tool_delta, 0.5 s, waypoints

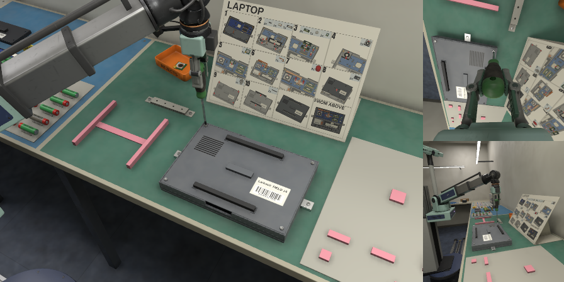R -63 616 773, 0 100 0, 28 0 96, 31. Base. Camera 820, -4 74 67, 100 6 0

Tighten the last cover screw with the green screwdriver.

R497499500500500339491 B500500500
